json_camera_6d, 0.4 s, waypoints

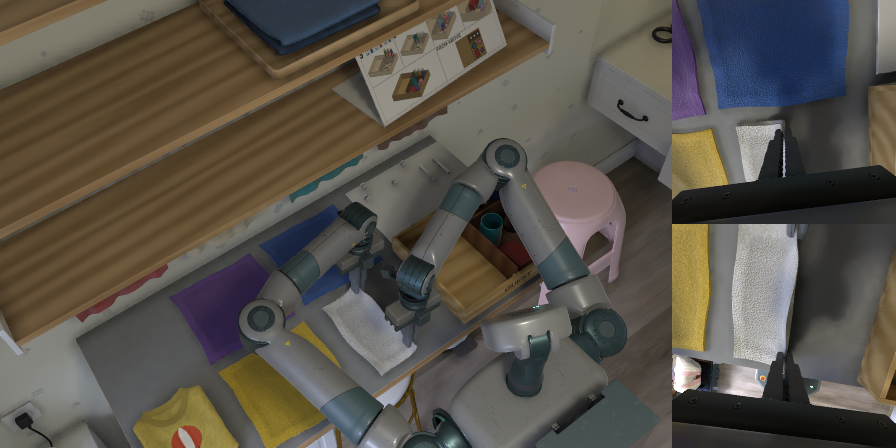R 180 284 1747, 2 67 74, 83 -43 36, 5. L 57 164 1855, 2 66 75, 82 -43 37, 5. Base. Camera 1588, -8 -62 -78
{"right": {"position": [0.180, 0.284, 1.747], "rotation": [-0.564, -0.608, 0.559, 0.826, -0.431, 0.364], "gripper": 0.005}, "left": {"position": [0.057, 0.164, 1.855], "rotation": [-0.567, -0.610, 0.554, 0.824, -0.432, 0.367], "gripper": 0.005}, "base": [0.000, 0.000, 0.000]}

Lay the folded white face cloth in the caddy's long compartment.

{"right": {"position": [0.196, 0.245, 1.727], "rotation": [-0.563, -0.607, 0.560, 0.826, -0.431, 0.364], "gripper": 0.000}, "left": {"position": [0.076, 0.124, 1.839], "rotation": [-0.567, -0.608, 0.555, 0.824, -0.430, 0.370], "gripper": 0.000}, "base": [0.000, 0.000, 0.000]}
